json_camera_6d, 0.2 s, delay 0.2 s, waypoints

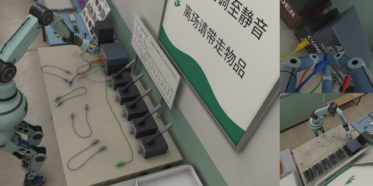R -321 -315 2088, 68 28 68, 63 25 -74, 9, tips 0 -15 146, 8 5 145, -12 9 147. Base. Camera 1358, 13 -72 -69
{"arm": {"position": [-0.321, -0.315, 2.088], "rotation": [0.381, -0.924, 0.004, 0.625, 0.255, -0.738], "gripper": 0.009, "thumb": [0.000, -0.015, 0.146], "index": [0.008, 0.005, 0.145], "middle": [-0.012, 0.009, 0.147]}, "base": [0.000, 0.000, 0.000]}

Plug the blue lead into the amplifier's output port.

{"arm": {"position": [-0.314, -0.317, 2.090], "rotation": [0.380, -0.925, 0.004, 0.626, 0.255, -0.737], "gripper": 0.000, "thumb": [0.000, -0.011, 0.144], "index": [0.007, 0.004, 0.144], "middle": [-0.008, 0.004, 0.144]}, "base": [0.000, 0.000, -0.001]}
